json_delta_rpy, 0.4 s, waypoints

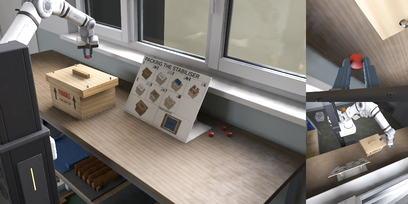R 425 -646 210, 39 -21 -90, 47 88 0, 20. Base. Camera -1067 298 758, 64 -63 -44, -70 -72 1

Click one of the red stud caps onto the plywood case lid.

{"arm": {"position": {"x": -5.3, "y": 78.7, "z": 14.8}, "rotation": {"roll": 0.2, "pitch": 0.1, "yaw": 0.1}, "grip": 0.00}, "base": {"forward": 0.2, "left": 0.0, "turn_left": 0.0}}
